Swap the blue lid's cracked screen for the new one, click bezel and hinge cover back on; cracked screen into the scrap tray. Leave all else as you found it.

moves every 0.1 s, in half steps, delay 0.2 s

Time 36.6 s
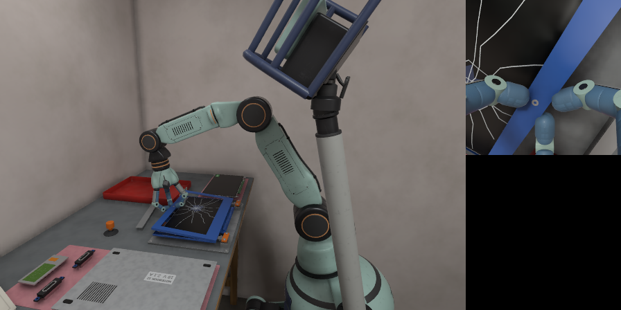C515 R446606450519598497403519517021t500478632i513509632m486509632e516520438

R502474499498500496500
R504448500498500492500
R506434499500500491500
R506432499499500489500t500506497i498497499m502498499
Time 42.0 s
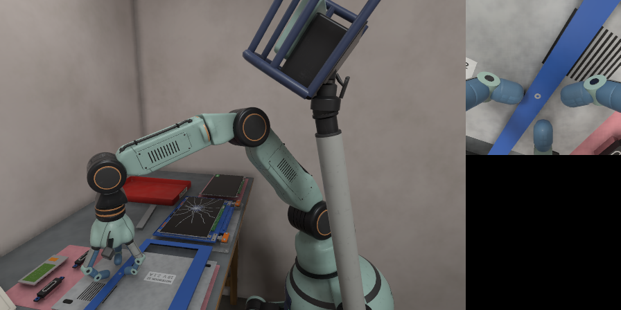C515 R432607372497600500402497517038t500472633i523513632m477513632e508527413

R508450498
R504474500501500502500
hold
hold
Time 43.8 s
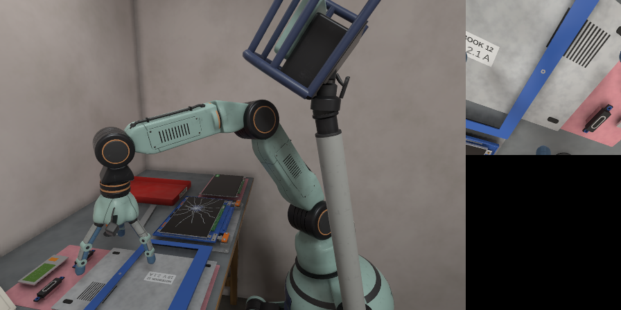C515 R434595373492600501402492519141t500422647i568539647m432539647e514522415

R480484547496544515500t500504499i491495499m509495499
R478484548494546516500t500504500i491495500m509495500
R479488550492546515500t500505500i490494500m510494500
R482492551492544515500t500507500i490494500m511494500
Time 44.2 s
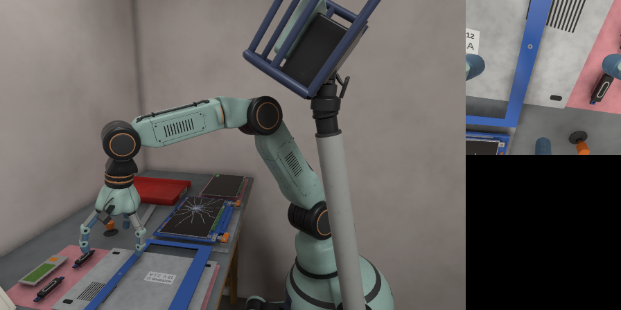C515 R430592381484599502411485543112t500435646i555532647m445532647e517520419

R484496554491544518500t500508500i490494500m510494500
R485498553490544516500t500508500i490494500m510494500
R485500552487542515500t500508500i490494500m510494500
R483502552485542516500t500508500i490494500m510494500
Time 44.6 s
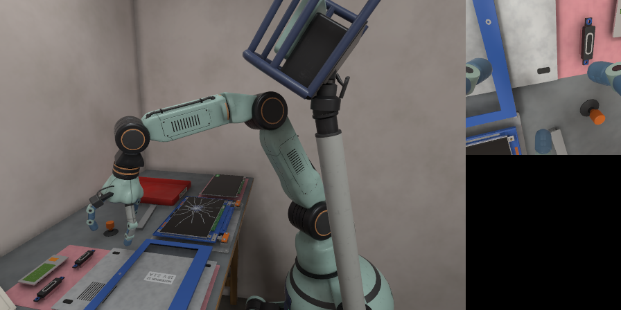C515 R426590392474596502433480572090t500442646i544525647m457525647e522517424

R484500554485542516500t500508500i489494500m511494500
R485500553484542517500t500512500i489494500m511494500
R485500552484542517500t500512500i491495500m506497500
R485500553481542516500t500512500i495497500m505497500
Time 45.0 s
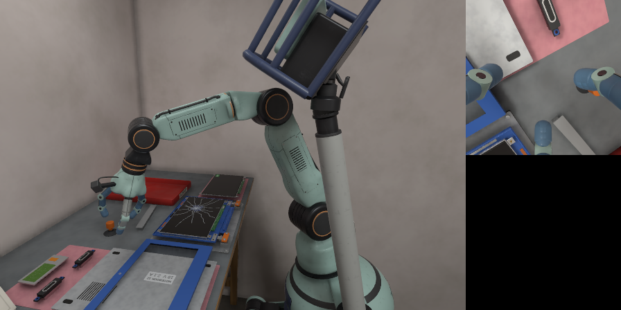C515 R422590404464593502462484591066t500452647i533519647m468518647e526515428

R484500554479540517500t500512500i497498500m503498500
R484500554479540517500t500501500i496498499m504498499
R483506548478538515500t500505499i491495497m510495497
R480510543476538516500t500502499i497498499m503499499
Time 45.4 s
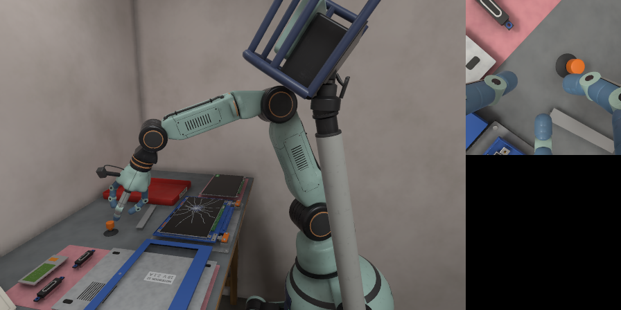C515 R418589415454589501494496600044t500467647i525514647m475514647e530513431

R477518531474538515500t500509498i493496497m507496497
R473528517474538515500t500503501i505502502m495502502
R473532508477530513500t500502500i499499500m501499500
R479528503481524511500t500499501i506503502m494503502
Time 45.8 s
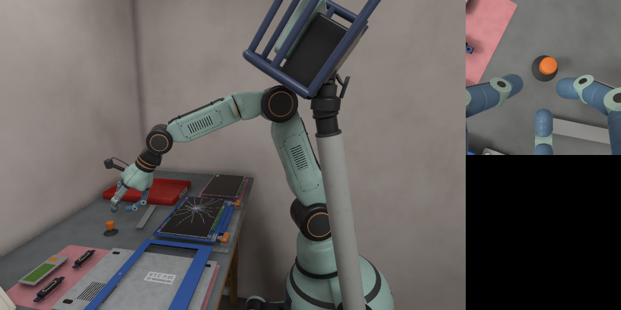C515 R414591424446584500519512597033t500470646i519511645m481511645e531513432

R487518500488514508500
hold
R500500500500500500500
hold
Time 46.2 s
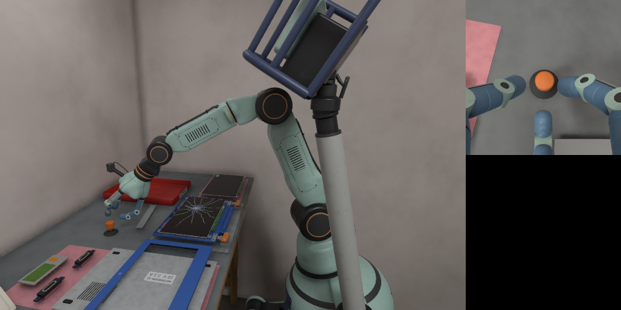C515 R408597426438579499538531587035t500473646i522512646m478513646e527514432

R500500500
R498508501
R496516500
R492526502500502500500
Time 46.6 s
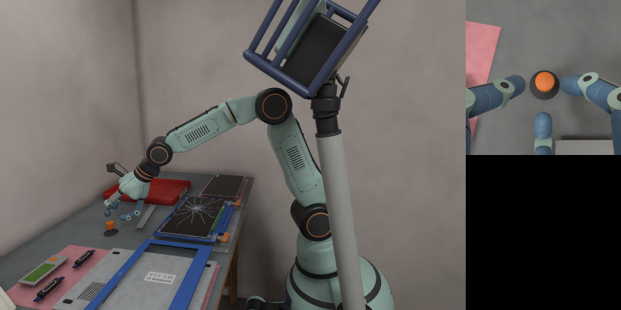C515 R408597426438579499538531587038t500473646i523513646m477513646e527514432

R490536502
R487536502
R487530502
R487522502
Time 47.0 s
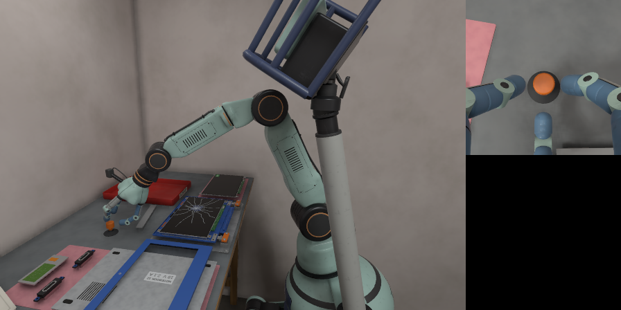C515 R407603426438579499539531587038t500473646i523513646m477514646e524516432

R487518502
R491514500
hold
hold
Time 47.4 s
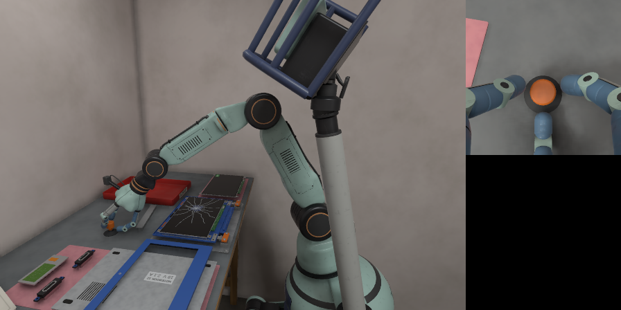C515 R404608426438579499539531587038t500473646i523513646m477514646e520518432

hold
Ri499500500m501500500
Rt500504500i496498500m504498500
hold
Rt500504500i496498500m504498500
Rt500504500i496498500m504498500
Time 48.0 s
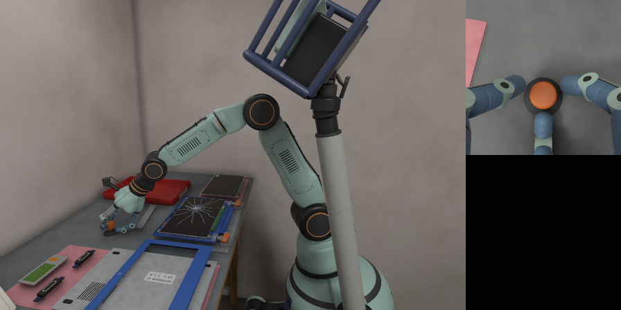C515 R403609426438579499539531587037t500474646i523513646m477513646e519518432

Rt500504500i496498500m504498500
Rt500504500i496498500m504497500
Rt500504500i496497500m504497500
Rt500499500i500500499m504497500
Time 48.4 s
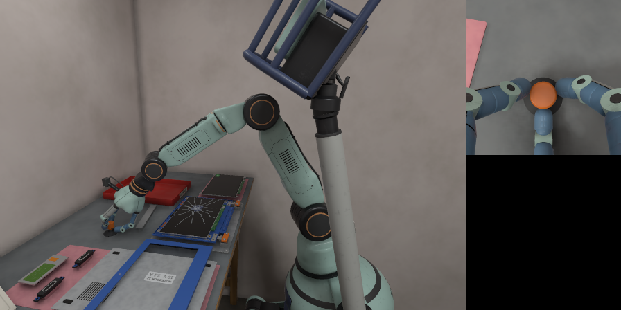C515 R403609426438579499539531587026t500479646i518510647m482511646e519518432

Rm504498500
Rt500506497i492495496m507496496
Rt500515494i482490491m514492491
Rt500518492i480488489m516490489
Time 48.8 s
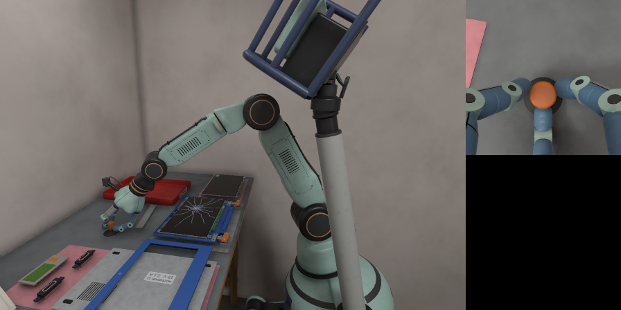C515 R404609426438579499539531587023t500479647i518510647m485508647e519518432

hold
Ri482487490m515491491
hold
Ri483487490
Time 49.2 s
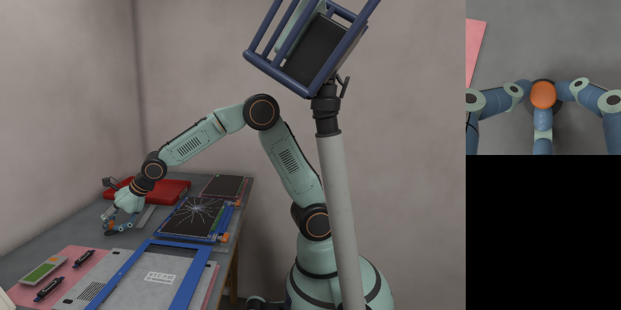C515 R403609426438579499539531587018t500481646i515510646m487507645e519518432

hold
R500482500
R504452500500498500500
R520434504500492500500
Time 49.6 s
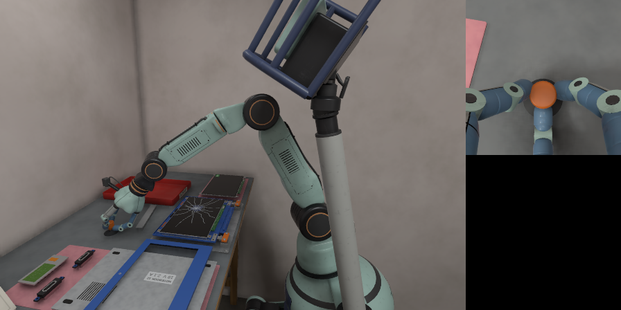C515 R403609426438579499539531587018t500481646i515510646m487507645e519518432

R540432510498486501500i483486489
R562452519498476501500
R581476526498464501500t500517492i482485488m516491490
R590490530498458501500t500520490i478483485m520489487
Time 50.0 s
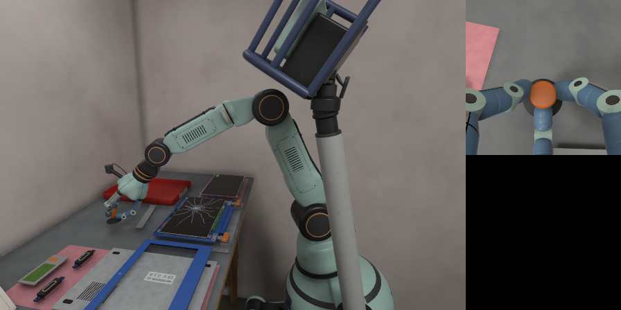C515 R408596427438578496534531589018t500481646i515510646m487507645e528514433

R600496534496452502500t500522489i476482483m522487485
R611498538496448502500
R619500541497444504500
R624502543497440504500
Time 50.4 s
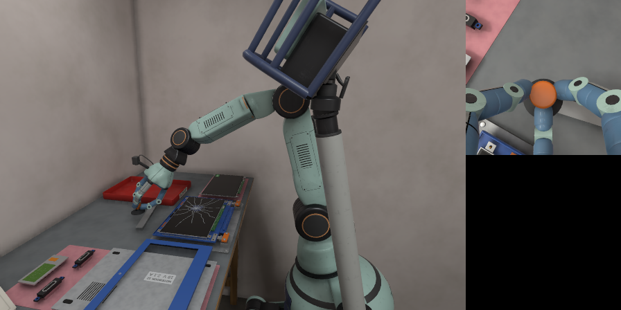C515 R427593434441577477506532594018t500482646i515509646m488507645e543509433

R622504542496444502500
R614508539497452499500
R592512530499466498500t500521488i476481482
R560514520499482498500
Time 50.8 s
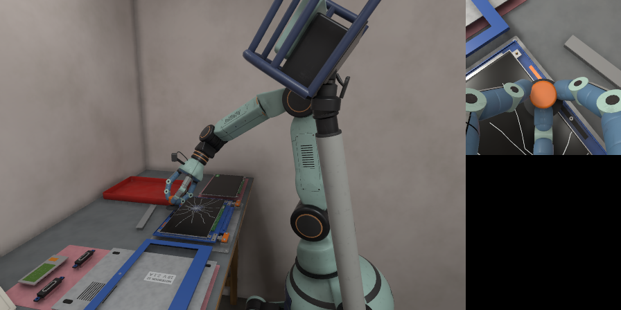C515 R454593442452575454466533588018t500482646i515509646m488507645e550508429

R534512511499492498500
hold
R503502501
hold
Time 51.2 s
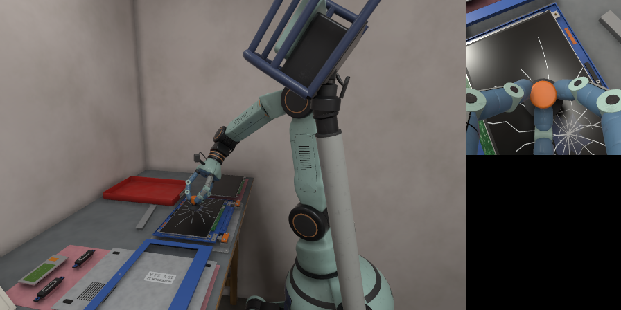C515 R468595447460574446452533581018t500482646i515509646m488507645e549508427

hold
R501516502i477480483m520487486
R501534502
R498538501
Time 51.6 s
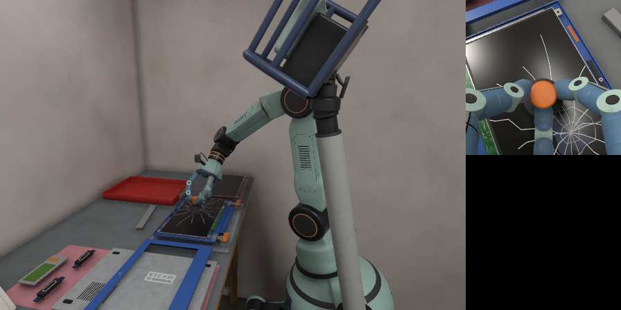C515 R468595447460574446452533581018t500482646i515509646m488507645e549508427

R500532500
R500518500
hold
hold
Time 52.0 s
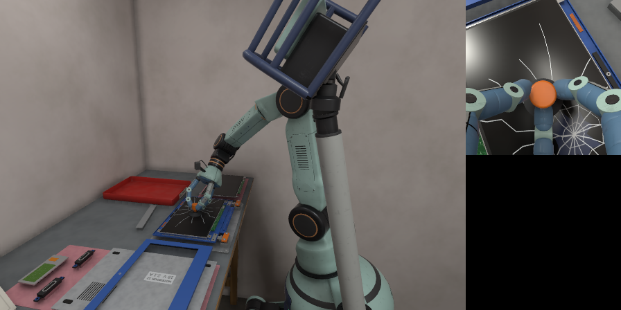C515 R468602447461574446452533581018t500481646i516509646m488507645e546508430

R500500500t501522488m518488487
R500496500
R500492500
R500484500
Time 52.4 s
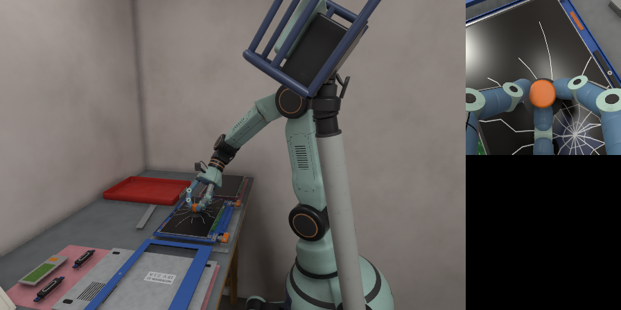C515 R468603447460574446452533581018t500481646i516508646m488507645e546508430

R500464500
R500450500
R503464501
R501486502t501522488i476481482m518488488
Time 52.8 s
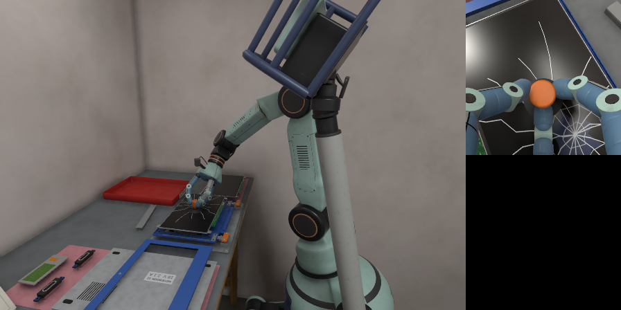C515 R468597447460574446452533581018t500481646i516508646m488507645e547508429

R500496500499500498500
hold
R500500500
R497500504500502500500
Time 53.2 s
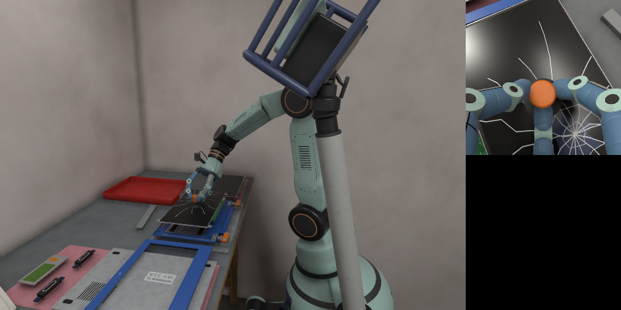C515 R469594447461575446452534581018t500481646i516508646m488507645e549508427

R486496513500508500500
R473492528500518500500t501522488m517488489
R457492545501532502500
R445492557501544502500
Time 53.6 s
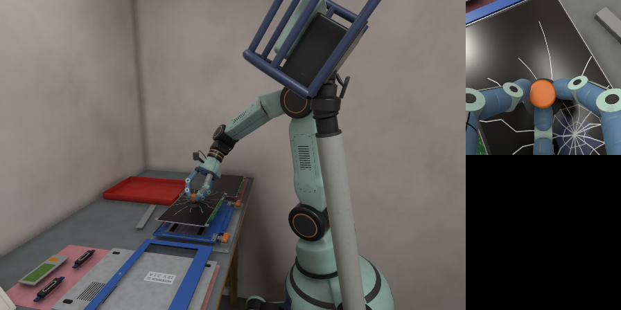C515 R466593449459575448456534583018t500481646i516508646m488507645e549508427

R438494560500550500500
R437498563502554499500
R439500562503556501500
R437498563503556501500
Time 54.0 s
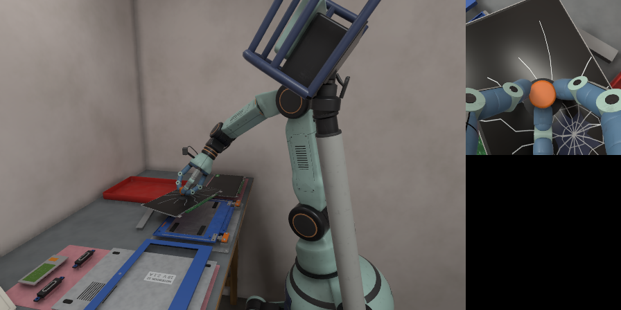C515 R454592462444575464485534593018t500481646i516508646m488507645e546508430

R436498561503556501500t501523488i476481482m517488489
R434498562503556501500
R436498561503556501500
R437500563503556501500
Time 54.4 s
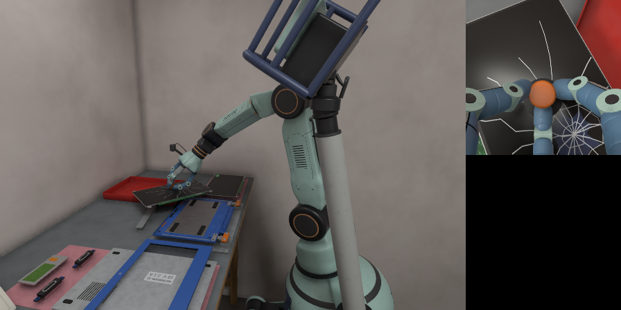C515 R440592476435575490524533591018t500481646i516508646m488507645e543509432

R438500560503556501500
R436498561503554501500
R437500559503550501500
R439502558503546501500t501523487m516488489
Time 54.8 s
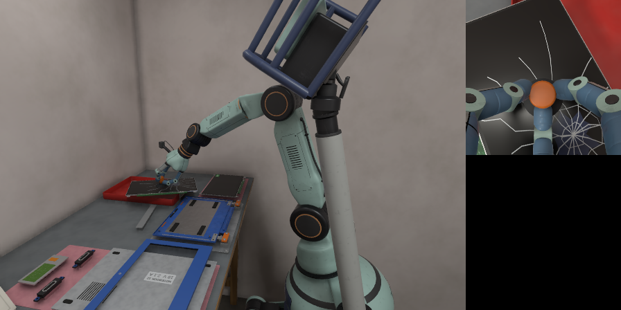C515 R426593490437576517558532575018t500481646i515509646m488507645e536511437

R444508555504536503500t501523488i476480482
R449512551504528503500t501523488
R461512539503520501500t501523488
R473508526501512502500t501523488i477480482
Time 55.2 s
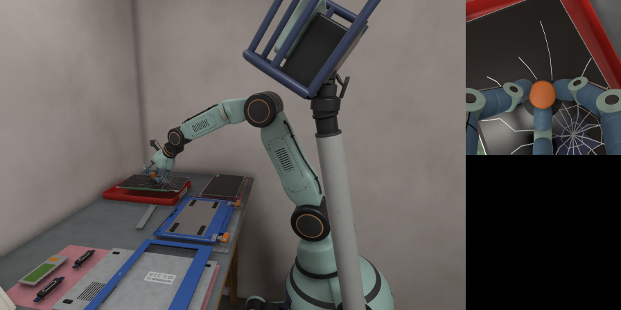C515 R414594503444575535578532554018t500481646i515509646m488507645e524517443

R485504516501506502500t501523488
Rt501523488m516489490
Rt501523488
Rt501523488
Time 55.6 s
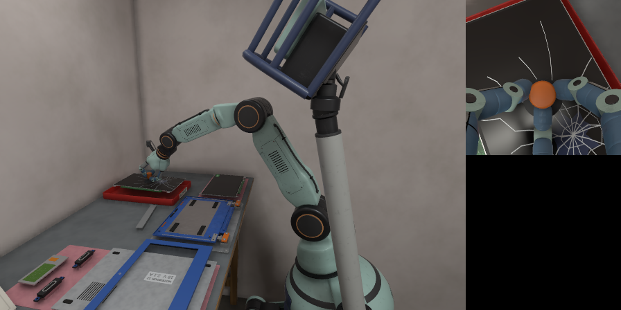C515 R408596508447575539581533548018t500481646i515509646m488506645e516522446

R499500498t501523488
R498516496501498497500t501523488m515489490
R498534492500496496500t501523487
R498540492t501523487
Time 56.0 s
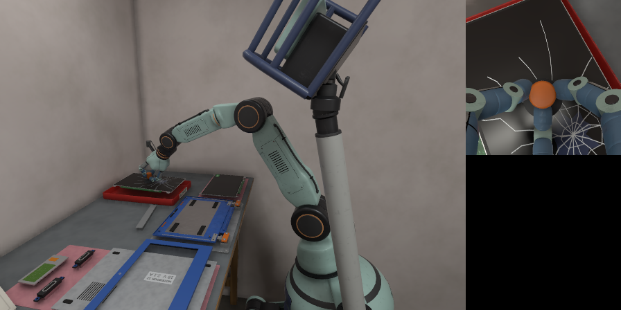C515 R408597508447575540581533548018t500481646i515509646m488507645e516522446

R500536496499498498500t501523487
R499530498t501523487
R500524500t501523487i477479482
R500514500t501523487
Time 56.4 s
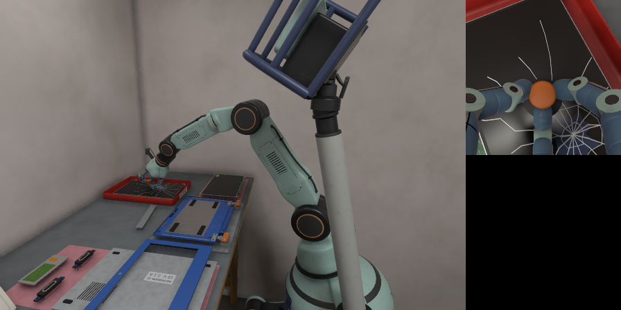C515 R408605506448576538581531550018t500481646i515509646m487507645e514524447

R502504499t501523487
Rt501523487i478479482
Rt501523487
R500500500501500497500t501523487
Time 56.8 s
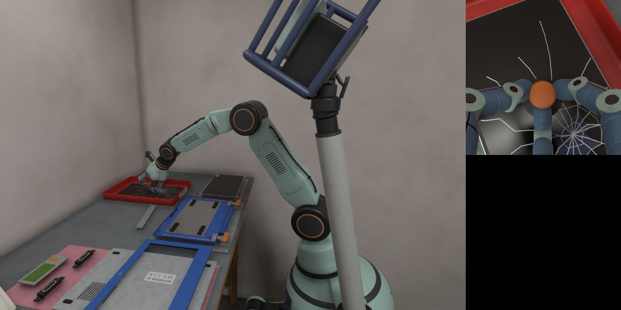C515 R408608506447576538581531550018t500481646i515509646m488506645e513524448

R498498501499500489500t501523487m514489491
R495496503496500482500t501523487
R490494502495500476500t501523488
R490492502495500471500t501523488
R489492501495500471500t501522488m515489490
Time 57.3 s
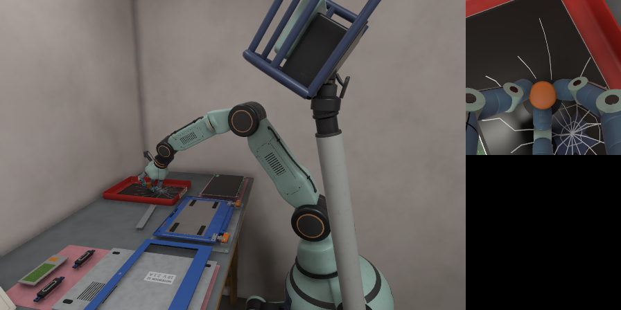C515 R408607506453580537583526550018t500481646i515509646m487507646e511526448

R489492501496500473500t501522488
R496486502t501522488i478478482
R503478501501502502500t501522488m516490490
R506468499503500516500t501522487
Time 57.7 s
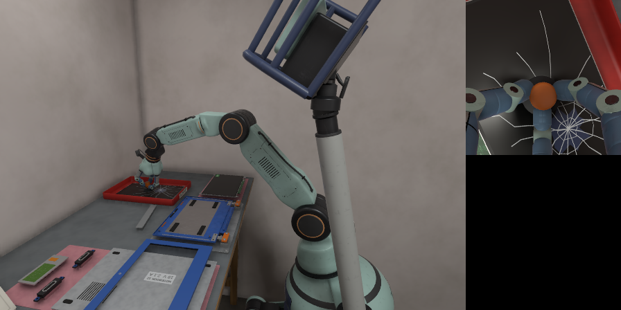C515 R406606507470589534586510549018t500482646i515509646m487506646e503533451

R508468498503500521500t501522488i479478483
R506480499502500514500t501522488
Rt501522488
Rt501522488
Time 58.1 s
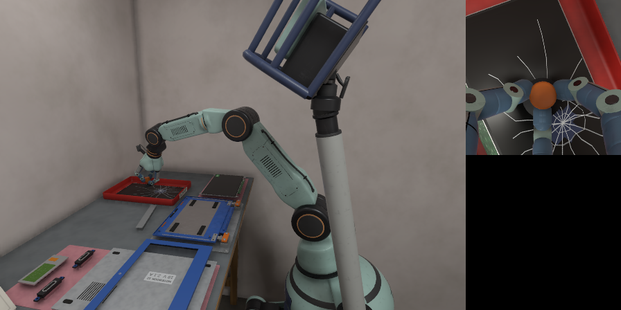C515 R407600507464586536586516549018t500481646i515509646m487507646e508529450

Rt501522488
R502498499t501522488m515490491
R507488501500498500500t501522488
R520478506499494503500t501522488
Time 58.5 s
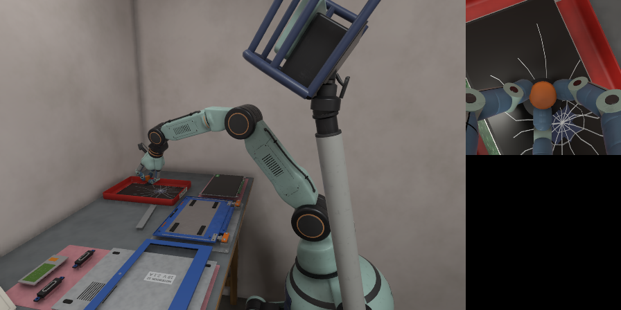C515 R407599507462585536585517549018t500481646i515509646m487507646e509528449

R553476513498486505500t501522488
R586478519498476505500t501522488m515491491
R610486523497470508500t501522488
R623496526495466509500t501522488
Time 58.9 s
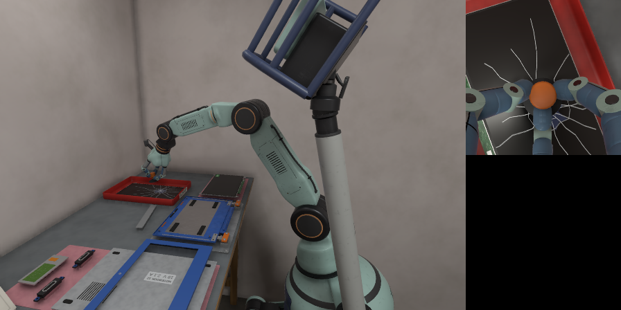C515 R412596508458584534582519554018t500481646i515509646m487507646e514523448

R631500529495464509500t501522488
R631500529495462509500t501522488
R629500530495462509500t501522488
R627500530496462511500t501522488
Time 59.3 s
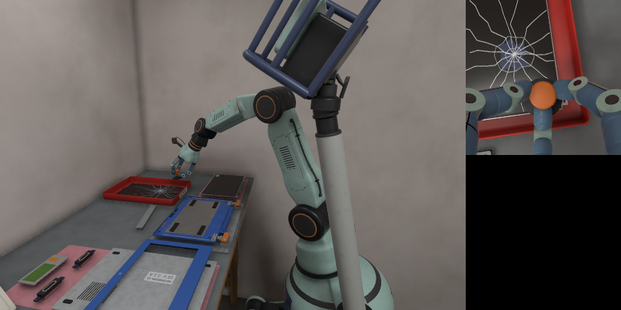C515 R442594515445581519563526573018t500482646i515509646m487507646e532514444

R625502531498464510500t501522488
R625504529497466508500t501522488
R615512527496472506500t501522488i479478482
R600520524497478504500t502522488
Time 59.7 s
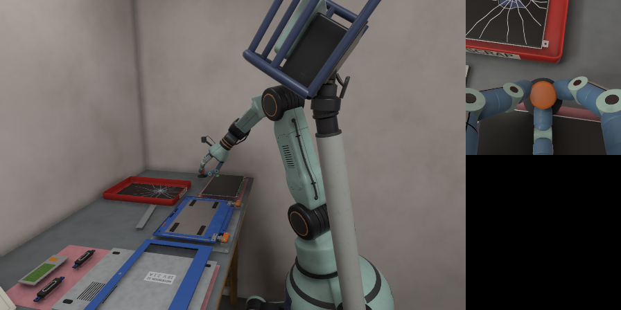C515 R470594521436576502539531587018t500482646i515509646m487507646e538512444

R572522517t502522488
R547518511497494499500t502522488m514491491
R525512506t502522488
Rt502522488
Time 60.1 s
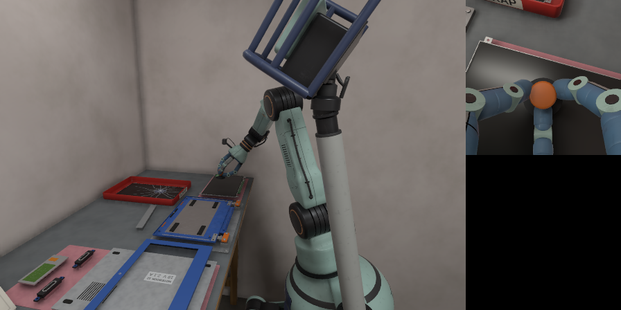C515 R489597525433574493527533590018t500481646i516509646m487507646e539513451

Rt502522488
Rt502522488
R500502500t502522488
R503516505t502522488
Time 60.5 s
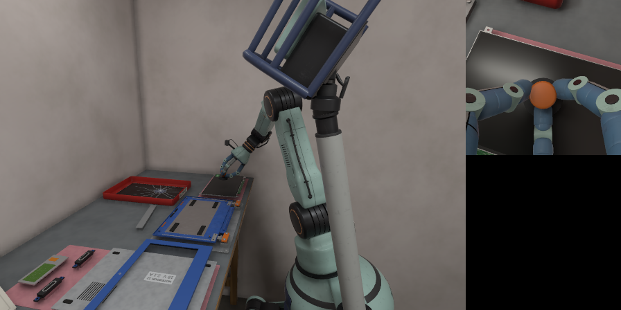C515 R491598526434575492526533591018t500481646i516508646m488507646e539513453

R505530511t502522488
R505534511t502522488
R503530507t502522488m513491492
R502522504t502522488
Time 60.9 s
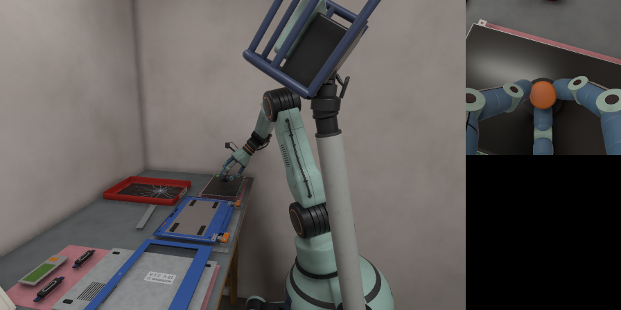C515 R491602527434575492526533591018t500481646i516508646m488507646e539514455

R501516502t502522488
R501510502500502500500t502522488
R500510500t502523488
Rt502523488i478479483
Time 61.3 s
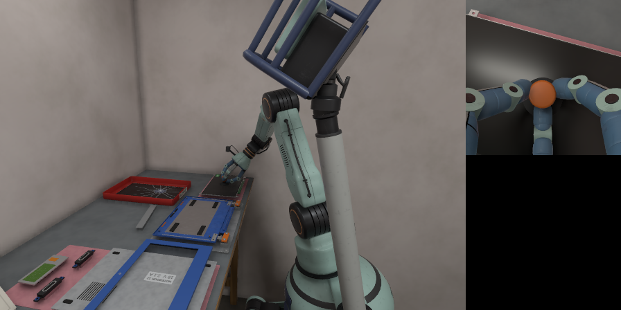C515 R492606528434574492526533591018t500481646i516507646m488506645e539515458

Rt502523488
Rt502523488m511492493
R500504500t502523488
R500498500t502523488
R500492500t502523488
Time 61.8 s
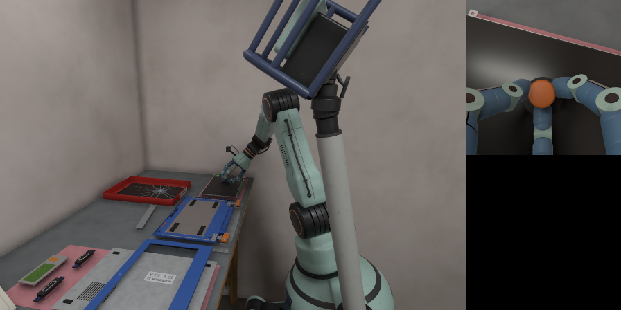C515 R492606528433574492527534590018t500480646i517507646m489506645e539515458

R500486500t502523488
R500466500t502523488
R500450500t502523488
R502460499t502523488
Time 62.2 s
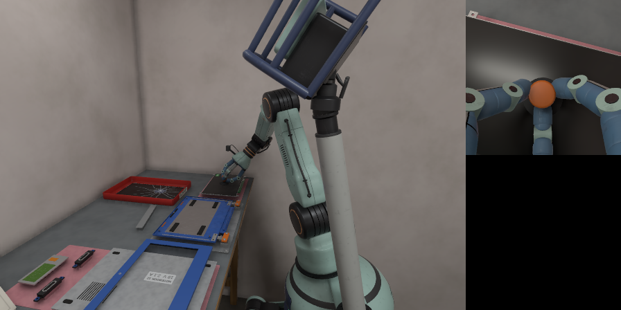C515 R492605528434575492527534590018t500481646i516507646m488506645e539515457

R500484500t502523488
Rt502523488m512491493
Rt502523488
Rt502523488
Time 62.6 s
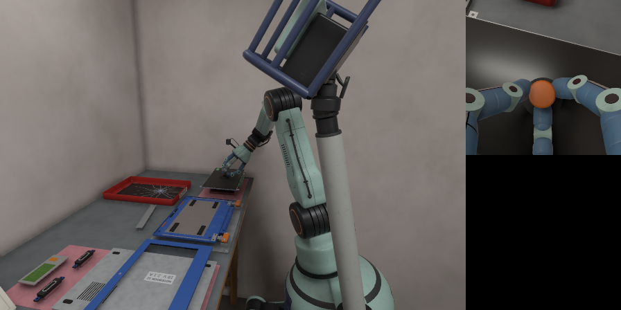C515 R492597528434575492527533590018t500481646i516507646m488506645e540513454

R490498498t502523488m512491492
R474498497t502523488
R446498488t502523488
R416498478t502523488
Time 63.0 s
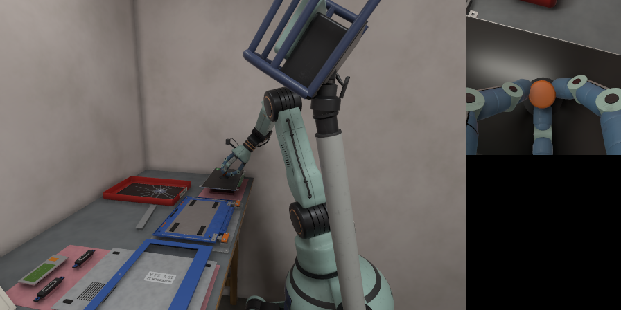C515 R491597528434575492527533590018t500481646i516507646m488506645e539513454

R394498464500500500500t502523488
R388498451t502523488m512490492
R391498439t502523488
R397496427500500500500t502523488
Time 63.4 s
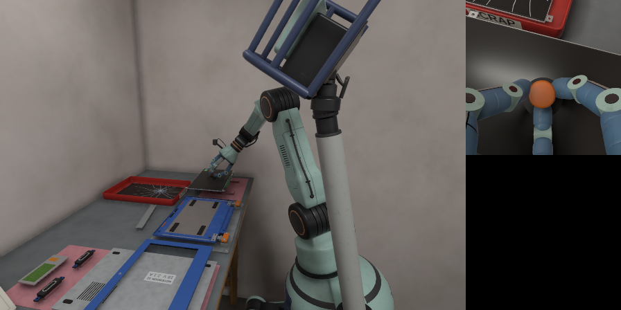C515 R474597523434575492527534590018t500481646i516507646m488506645e536514452

R402496416t502523487
R411498410t502523488
R421498403t502523488
R429498397498500501500t502523488
